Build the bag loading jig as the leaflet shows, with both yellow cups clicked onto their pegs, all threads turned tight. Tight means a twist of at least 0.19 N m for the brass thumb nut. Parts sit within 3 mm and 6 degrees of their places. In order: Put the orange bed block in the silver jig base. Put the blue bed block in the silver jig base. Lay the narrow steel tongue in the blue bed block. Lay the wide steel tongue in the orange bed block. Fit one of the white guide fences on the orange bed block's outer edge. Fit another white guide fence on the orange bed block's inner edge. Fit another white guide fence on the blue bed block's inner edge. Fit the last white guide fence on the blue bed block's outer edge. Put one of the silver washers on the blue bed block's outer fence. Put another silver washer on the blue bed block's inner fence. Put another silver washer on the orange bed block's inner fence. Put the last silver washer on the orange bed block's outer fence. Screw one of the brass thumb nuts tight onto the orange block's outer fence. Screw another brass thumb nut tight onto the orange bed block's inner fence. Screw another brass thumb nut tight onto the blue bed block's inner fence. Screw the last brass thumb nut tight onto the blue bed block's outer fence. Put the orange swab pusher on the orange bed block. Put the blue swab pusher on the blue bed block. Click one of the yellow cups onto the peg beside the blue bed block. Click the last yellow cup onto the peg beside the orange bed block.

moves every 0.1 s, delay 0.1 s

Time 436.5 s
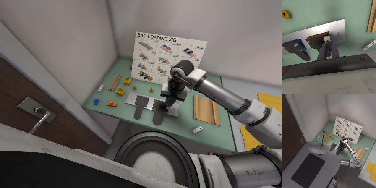C553 R536622322500600499596500471015e594570253

hold
hold
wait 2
R500502500
R500505501
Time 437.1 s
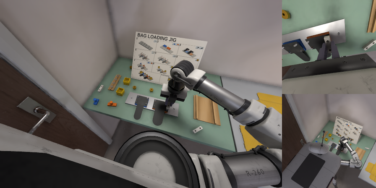C553 R536623322500600499596500471015e593570253

R500506501500500501500
R500505500
R500504500
R500503500
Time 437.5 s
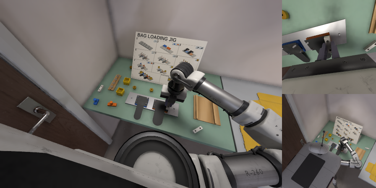C553 R536625322499600499596501471015e594571253

hold
hold
hold
R500503500
R500507500
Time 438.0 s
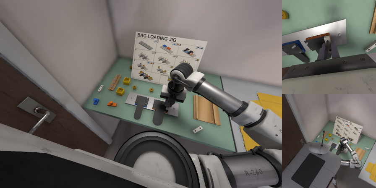C553 R536626322499600499596501471015e594571253

R500511500
R500513500
R500511500
R500507500
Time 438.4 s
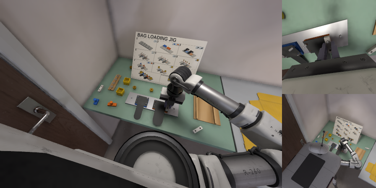C553 R536630322499600499596501471015e594573253

R500503500
hold
hold
R500502500500500500513
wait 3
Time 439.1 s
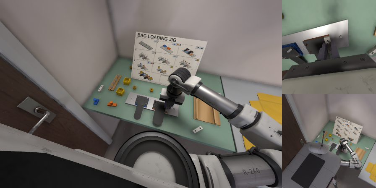C553 R536631322499600499596501471015e594574253

hold
hold
hold
hold
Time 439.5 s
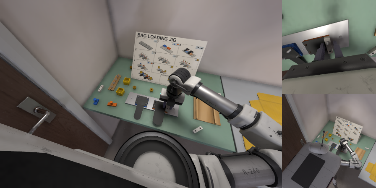C553 R536632322499600499596501471028e594574253

R500494500
R500488499
R501482499
R503480497500502500500
R510483492499507500500
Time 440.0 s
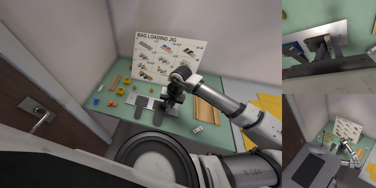C553 R536627322499600499596501471028e594572252

R518489484499513500500
R529494475500520500500
R537497467500525500500
R543499463500528500500
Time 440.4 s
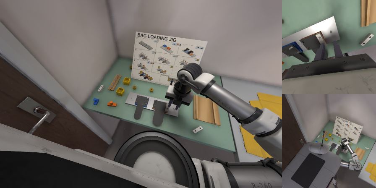C553 R543622316499600499589501455028e593569241

R544500462499529499500
R543501464499528499500
R540501466499527500500
R533502472500522500500
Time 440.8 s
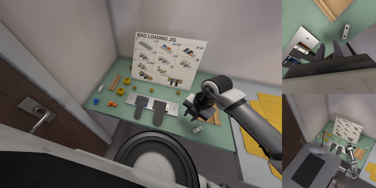C553 R561622301499600499565500424028e588570216

R524502479500517499500
R514503488500510499500
R507504494
R502504498
